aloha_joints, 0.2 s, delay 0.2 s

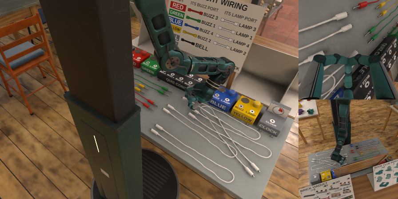R joints 37 11 66 -13 -110 -78, 298 -113 32, 1 55 -83, 87 40 28, 0, tips 0 -10 137, 5 3 134, -9 5 137. Torso joints 789. Base. Camera -417 -411 781, 57 43 -70, 60 -80 1
[0.653, 0.199, 1.148, -0.220, -1.923, -1.355, 0.00, 0.000, -0.010, 0.137, 0.005, 0.003, 0.134, -0.009, 0.005, 0.137, 0.789, 0.000, 0.000, 0.000]

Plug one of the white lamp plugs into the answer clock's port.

[0.666, 0.191, 1.192, -0.253, -1.924, -1.383, 0.03, 0.000, 0.006, 0.124, -0.011, -0.006, 0.119, 0.012, -0.007, 0.118, 0.789, 0.000, 0.000, 0.000]
